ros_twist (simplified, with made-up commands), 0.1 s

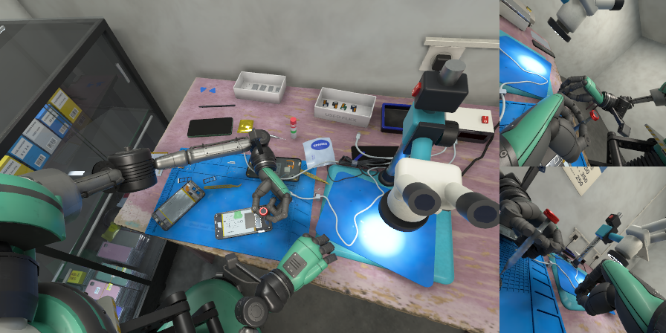R 495 46 49, 61 10 -79, 76 24 61, 0, tips 13 40 123, 21 48 125, 4 50 125, -12 51 122, -28 53 109. L 409 147 86, -81 -57 -13, -58 81 3, 0, tips 18 -38 106, 19 -54 107, 7 -45 63, -10 -43 56, -22 -41 51. Camera 362 -77 694, 13 52 -84, 88 -45 -15

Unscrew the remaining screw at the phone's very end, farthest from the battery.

right_twist: {linear: {x: 0.000, y: 0.000, z: 0.000}, angular: {x: 0.00, y: 0.00, z: 0.00}}
right_gripper: {position: 0.000}
right_thumb: {thumb_x: 0.000, thumb_y: 0.000, thumb_z: 0.000}
right_index: {index_x: 0.000, index_y: 0.000, index_z: 0.000}
right_middle: {middle_x: 0.000, middle_y: 0.000, middle_z: 0.000}
right_ring: {ring_x: 0.000, ring_y: 0.000, ring_z: 0.000}
right_little: {little_x: 0.000, little_y: 0.000, little_z: 0.000}
left_twist: {linear: {x: 0.002, y: -0.001, z: -0.005}, angular: {x: 0.00, y: 0.00, z: 0.00}}
left_gripper: {position: 0.000}
left_thumb: {thumb_x: 0.000, thumb_y: 0.000, thumb_z: 0.000}
left_index: {index_x: 0.000, index_y: 0.000, index_z: 0.000}
left_middle: {middle_x: 0.000, middle_y: 0.000, middle_z: 0.000}
left_ring: {ring_x: 0.000, ring_y: 0.000, ring_z: 0.000}
left_little: {little_x: 0.000, little_y: 0.000, little_z: 0.000}
